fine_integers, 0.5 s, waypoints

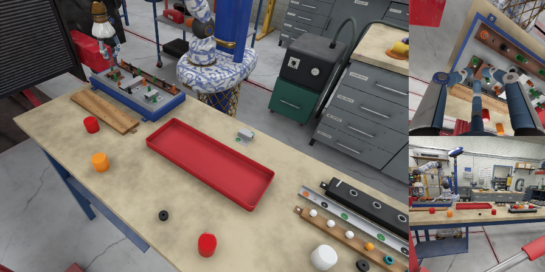R 436 -241 93, -1 -1 -100, 1 100 -1, 21, tips 0 -18 147, 16 9 147, -16 9 146. Base. Camera 999 682 611, -58 -39 -71, -60 80 5
43648,-24102,9333,-150,-31358,91,2060,0,-1824,14678,1579,938,14663,-1572,935,14647,0,0,0

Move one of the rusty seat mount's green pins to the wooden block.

43887,-24423,3733,-154,-31348,77,2106,0,-1897,14686,1560,954,14711,-1701,982,14712,0,-17,-2
